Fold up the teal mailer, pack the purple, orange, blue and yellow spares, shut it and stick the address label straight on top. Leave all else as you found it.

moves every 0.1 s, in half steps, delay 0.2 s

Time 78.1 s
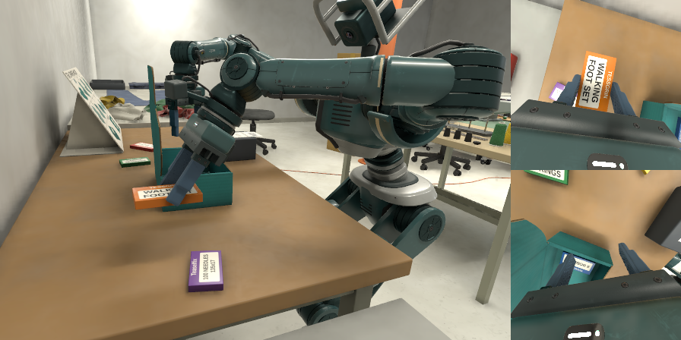C519 R453554485500600500559500580080e485494551 L470555371448583478461501592054e568508360

R481502600502552498500 L557502582502504498500e512490500
R481500600502552500500 L527502592e476478511
R479500600502552500500 L496502599500502500500e443472522
R479504598502552500500 L471502598500502500500e421474532
R481510596500550500500 L458502594500504500500e413474542
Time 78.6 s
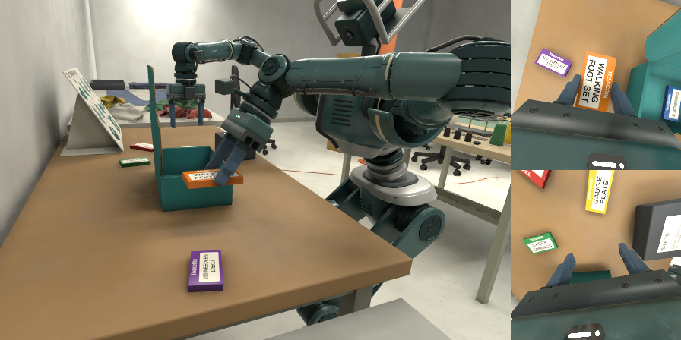C519 R447554515500600500592500538080e492495575 L482555396448583479463500593054e568504360

R486532580500538500500 L452502593e412474550
R490554559502524500500e510540537 L452500593
R494562532502512500500 L453500591502504500500
R497556515 L453504591
R500532502 L457524582500502502500
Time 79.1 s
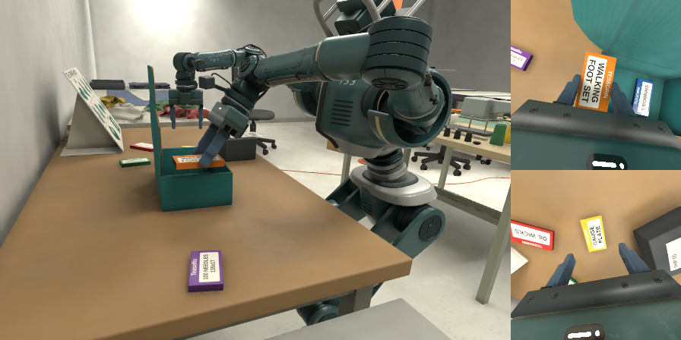C519 R444564534501600500600499508080e497503587 L470555422448583481466500594054e545498375

L463548571500502502500
L478572543
L491582516
L498576502
R500500500 L500562500
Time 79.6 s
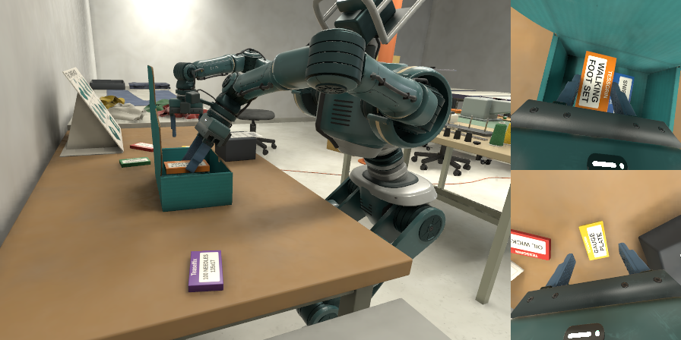C519 R444568534500600500600500508080e496504587 L462567437448583481467500594054e531502386

L502542500
L502530500
L500514500
hold
L500500500
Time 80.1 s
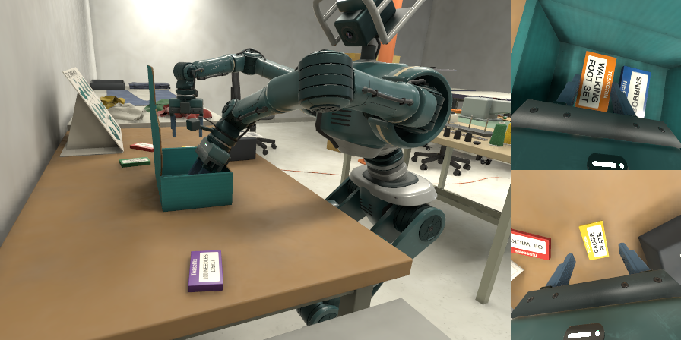C519 R444568534500600500600500508080e496504587 L462581437448583482467500594054e528511387

hold
R500504500 L500500500500502500517
R496532499
R494560499500498500500 L500494500500498500500
R496564499 L500464500505484497500
R498550500500500502460 L500428498511472494500
R500528500500500502460 L502406491514464491500e509454506
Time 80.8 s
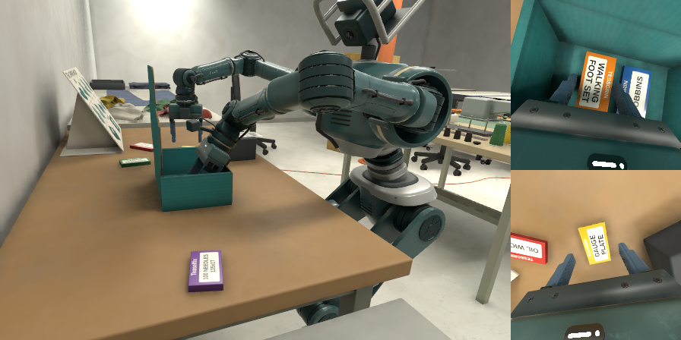C519 R443575534501600500600499509080e495507586 L462580437448583482467500594071e528510387

R500510500500500500460 L506402480518458490500e515452503
R502500500500500500460 L515424452518458490500
R502500502500500500460 L523450420518458488509
R502500502500500500460 L527476401516458489500
R500500500500500498490 L528492396516458489500
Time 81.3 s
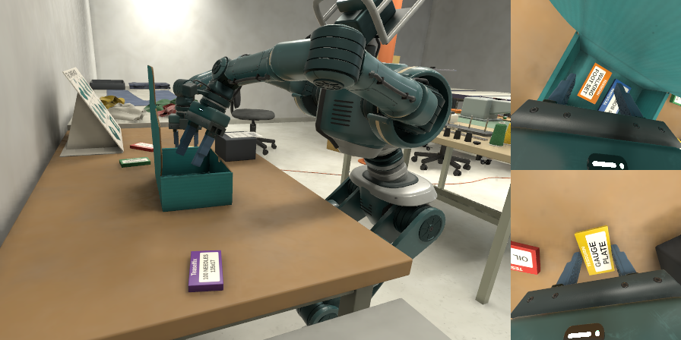C519 R442582534500600500600500509050e494509586 L464558431461590478437492578071e532500386

R500500500500500498490 L530502396516458489500
R500500500500500500490 L531502394518456490500
L530500398516458491500
L530500396516458489500e544508467
L528500396516458489500
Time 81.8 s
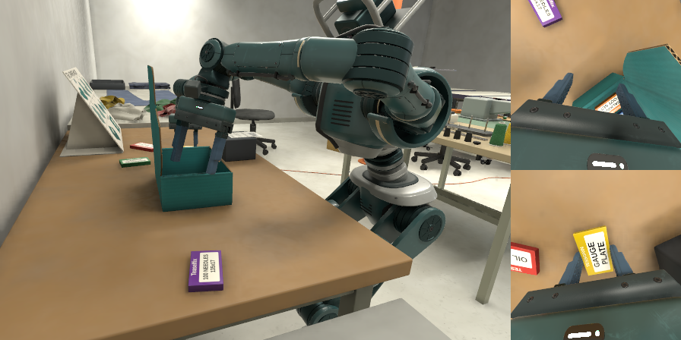C519 R443582534500600500600500509049e494509586 L472555401481597483409489541080e548504370

L530500394516458489500
L530502394516458491500
L528506398516460491500
L525528413513468491500
L520552429509476494500
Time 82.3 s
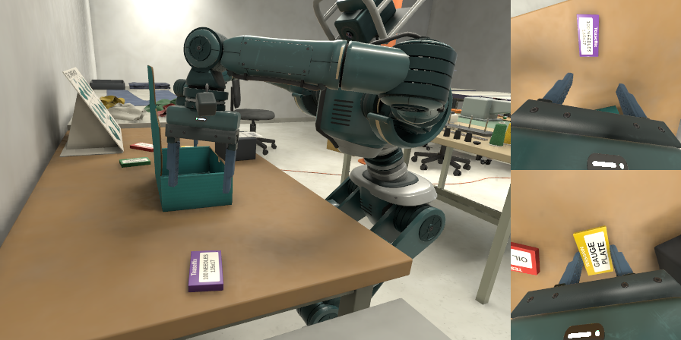C519 R443582534500600500600500509049e494509586 L480555375494600493400495505080e556507365

L512564459505488497500
L505558485
L502534498
L500512500498500500500
hold
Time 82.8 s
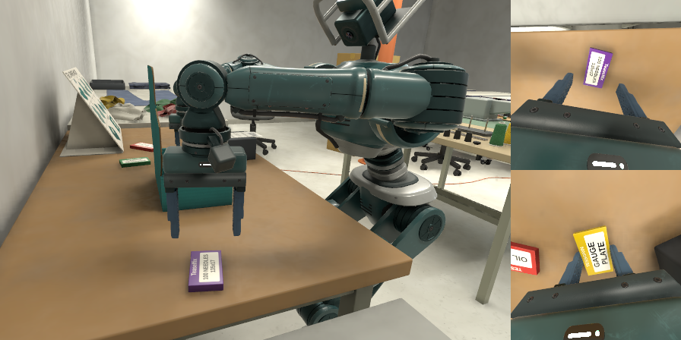C519 R443582534500600500600500509049e494509586 L484568360500600501401500487080e559513362

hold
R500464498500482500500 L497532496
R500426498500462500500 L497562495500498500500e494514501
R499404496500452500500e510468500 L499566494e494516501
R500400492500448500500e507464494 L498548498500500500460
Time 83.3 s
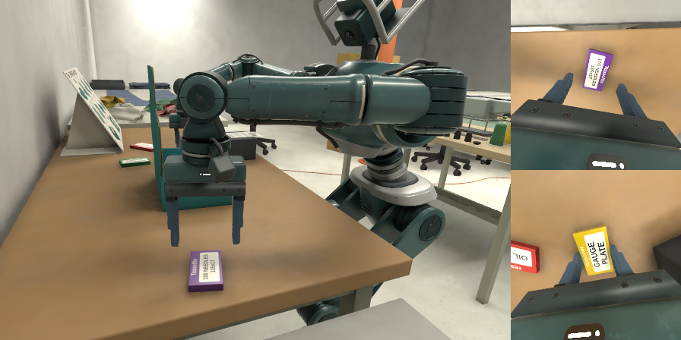C519 R443577534500600500598500518049e495507587 L484574359500600500401500486080e558516362

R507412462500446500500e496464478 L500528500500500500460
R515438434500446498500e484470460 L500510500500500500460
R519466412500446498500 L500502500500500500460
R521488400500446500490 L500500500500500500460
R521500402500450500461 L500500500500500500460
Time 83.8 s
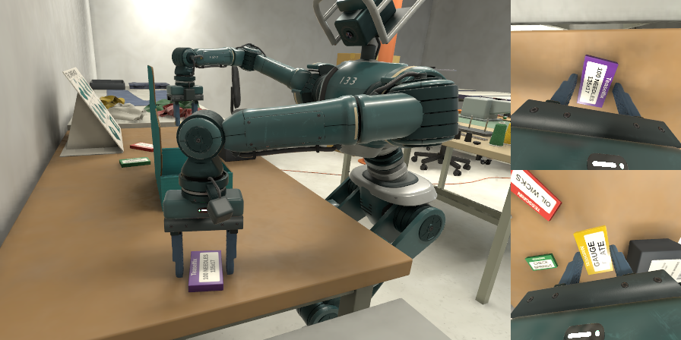C519 R445555523500600500577500564039e493499579 L483583359500600500401500486057e557518362

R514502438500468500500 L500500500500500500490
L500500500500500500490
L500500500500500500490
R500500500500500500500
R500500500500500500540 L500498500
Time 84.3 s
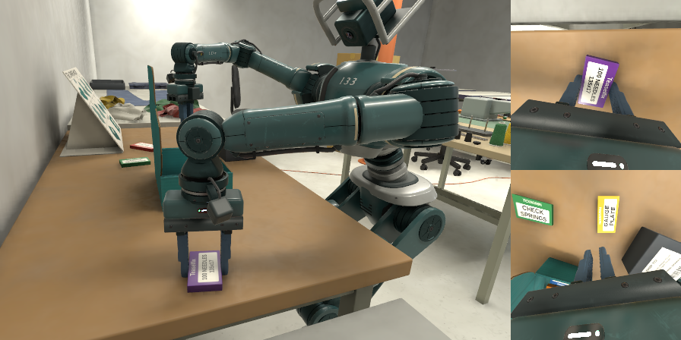C519 R449554507500600501555499583009e489498571 L484583359500600500401500486049e557518362

R497516515500508500540 L500470500500512500500
R493534536500516500540 L500432500500526500500
R491544549500522500540 L501406504500534500500
R491548549498524500540 L502398508500538498500
R491544545498522500540 L504408530500540498500
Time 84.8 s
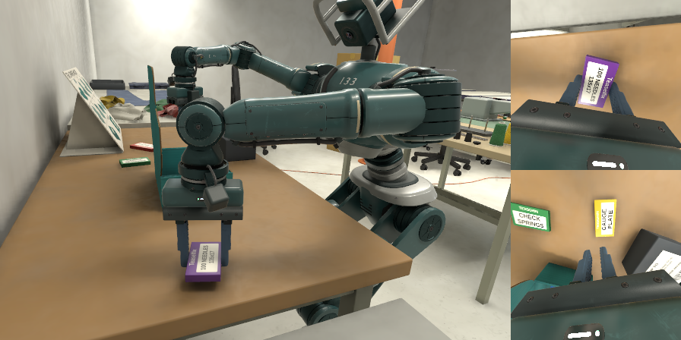C519 R447559512500600501562499579026e490501575 L484573359500600500400500498049e558514362

R493536538500518500540 L506428562500540500500
R496520521500510500532 L512458587500542500500
R500508508 L512484602500542500500e499484504
L505498607502542498500e486484511
L496502609502542498500
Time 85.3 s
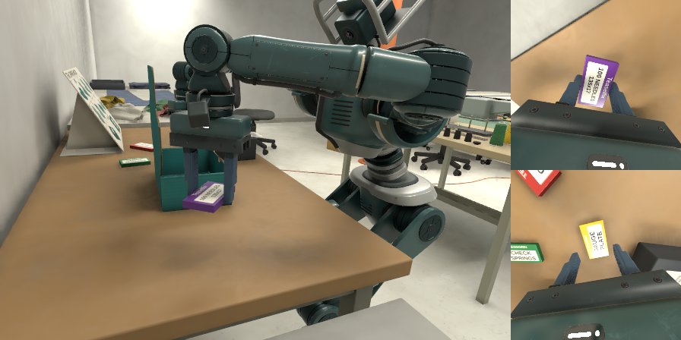C519 R446568521500600499573500568066e492505581 L485555371500600500405500533049e559508363

L483502608502540500500
L470500604502540500500
L461500600500540500500
L457502601500542500500
L459500598500542500500
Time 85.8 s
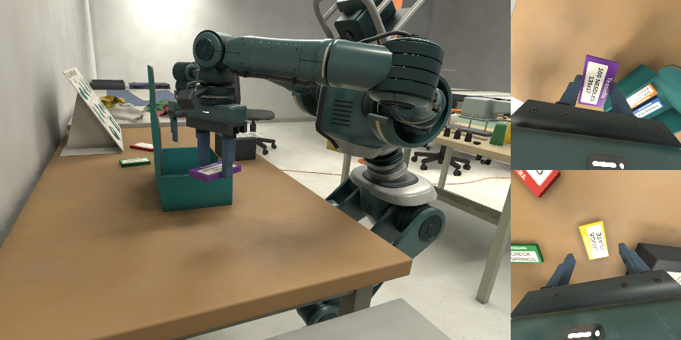C519 R446568521500600500573500568080e492505581 L481555402500600500428500569049e546505371

L459500598500540500500e439492561
L458508596500540502500e442496565
L460522594500540502500e446508564
L471550567502526500500e460524545
L483578538
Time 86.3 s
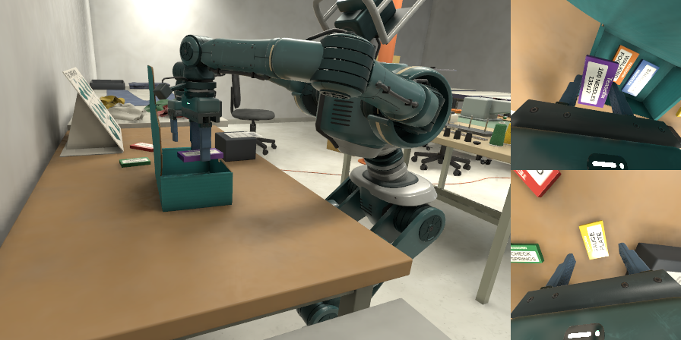C519 R446568521500600500573500568080e492505581 L471555427500600499456501590049e532504385

L493582514500500502500
L497568505500500502500
L500548500
L500536500
L500520500
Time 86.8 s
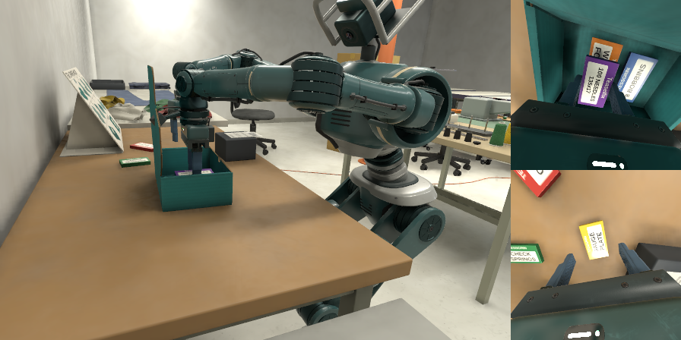C519 R446568521500600500573500568080e492505581 L467573437500600500467500594049e525513391

hold
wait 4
R500498502 L500498500
hold
hold
hold
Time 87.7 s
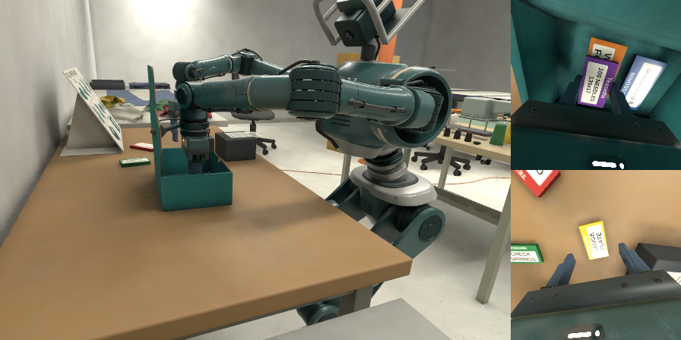C519 R446568522500600500573500568080e492505581 L467578437500600500467500594049e525515391

R498532498500498500500 L500500500500500500517
R495562497500496500500e490516492 L500494500500498500500
R496568499 L500466500500490500500
R498550498500500502460 L502434500500482500500
R502530500500500502460 L505412493500476500500
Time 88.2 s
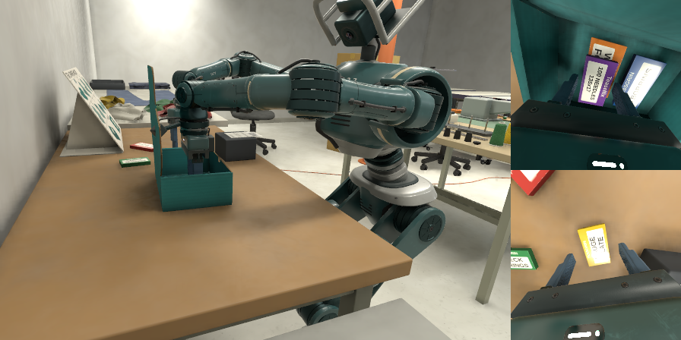C519 R445578521500600500572500570080e490508580 L466575437500600500464500593066e525514391

R500510500500500500460 L508408480500472500489
R500500500500500500460 L518416458500470500500
R500498500500500500460 L528430437500472500500
R500498500500500500490 L534450424500472500500e549472451
R500500500500500500490 L536460415500472500500
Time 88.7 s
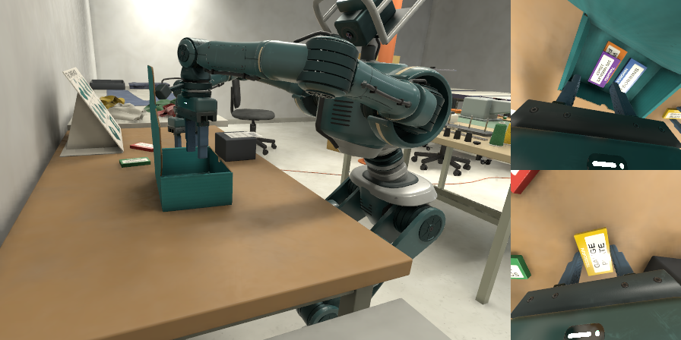C519 R445582521500600500572500570049e490509579 L470553429500600500442500581055e532503386

R500500500500500500490 L539466410500472498500
L539468410500472498500
L537466413500472500500
L538466417500474500500
L534470426500476500500
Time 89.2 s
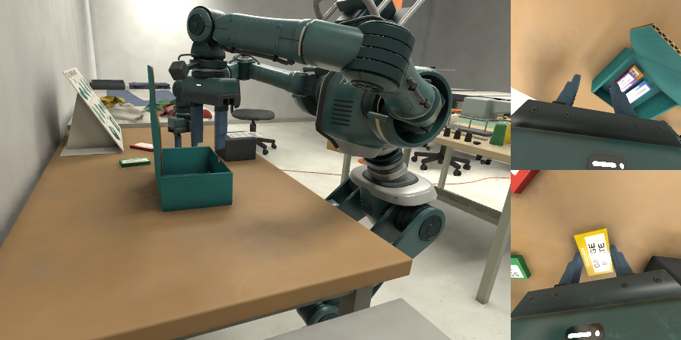C519 R445582521500600500572500570049e490509579 L480544407500600500424500565055e544500375

L525478442500480498500
L513488465498488498500e521492492
L504496489
hold
hold
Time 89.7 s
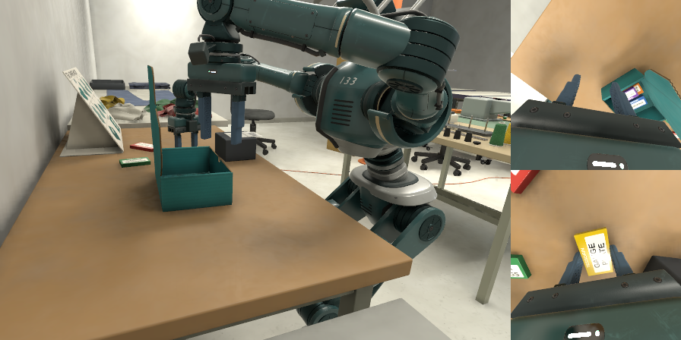C519 R445582521500600500572500570049e490509579 L486538392500600500414500551055e555499368

R500464500500486500500
R500426500500472500500
R499402496500466500500
R502402489500464500500
R507414464500462500500
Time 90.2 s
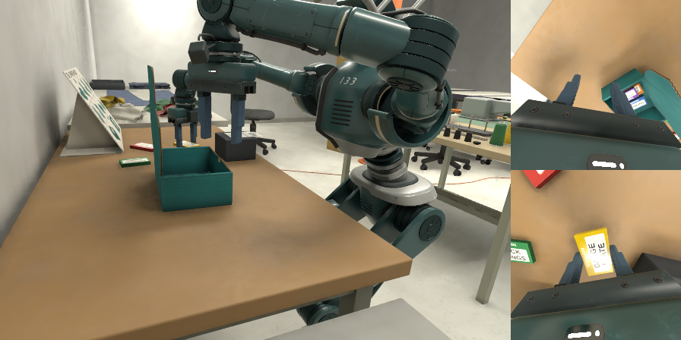C519 R445568521500600500559500581049e491505580 L486537392500600500414500551055e555499368

R516434436500460498500e489464455
R519464414500462500500
R521488402500462500500
R522500398500462500500
R524500395500462500500
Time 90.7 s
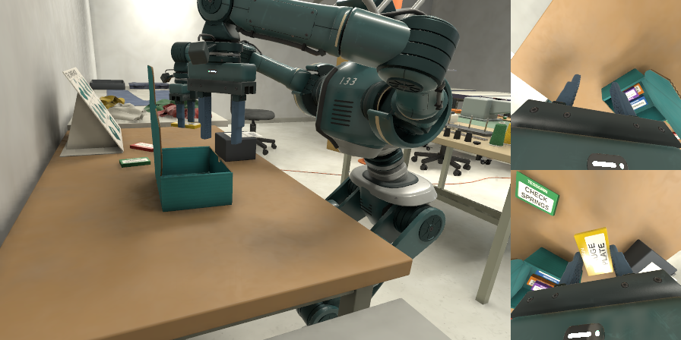C519 R449554506500600500530500595049e489498572 L486538392500600500414500551055e555499368

R524500397498462500500e481494418
R524500397498460500500e487494415
R524500395498460500500e490500412
R522502398500462500500e494506411
R522516400500464500500e498512411
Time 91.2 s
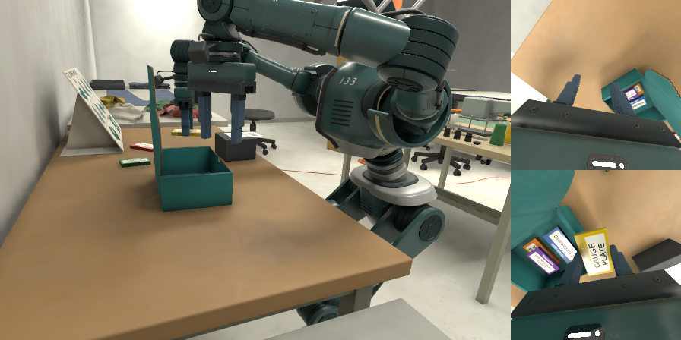C519 R456554475500600500489500599049e483497545 L486538392500600500414500551055e555499368

R521532410498468500500
R512560440498482500500
R506582470
R502580491
R502564498
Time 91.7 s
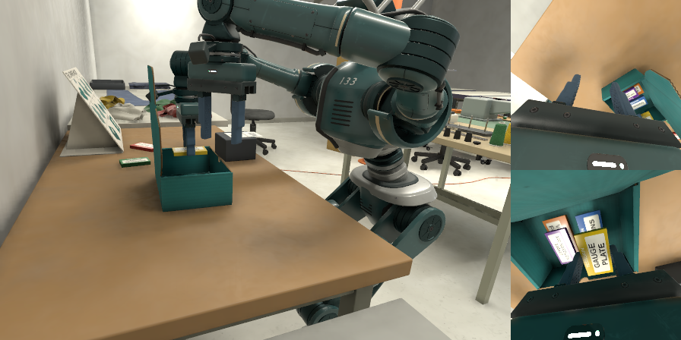C519 R460566455501600500467500595049e482504527 L486538392500600500414500551055e555499368

R500544500
R500532502500498500500
R500516502
hold
hold
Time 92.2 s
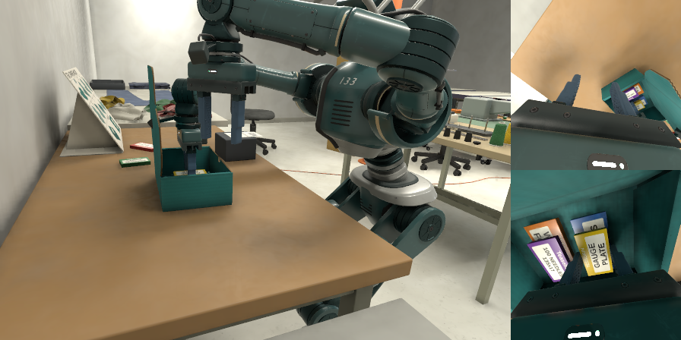C519 R461578455500600500467500594049e481510527 L486538392500600500414500551055e555499368

hold
hold
R500500500500500500517
hold
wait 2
R500480500
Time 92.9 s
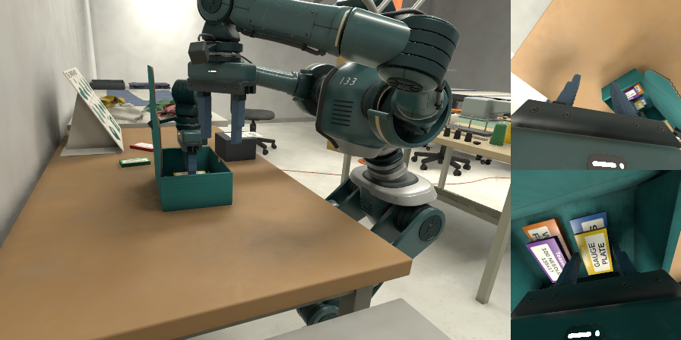C519 R460578455500600500467500594066e481510527 L486538392500600500414500551055e555499368

R502446500
R503416504
R502402510e512448510
R496406519499512496489
R488418533496534491500
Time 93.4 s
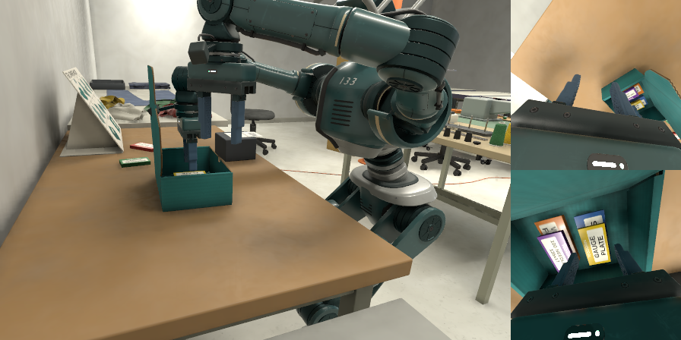C519 R461567455500600500467500594066e481505528 L486538392500600500414500551055e555499368

R483434548493550485500
R479446555492556481500
R477452558492556479500 L492494500506488499500
R475452560492558481500 L475482497518470498500
R473454559492558481500 L462474495526458497500
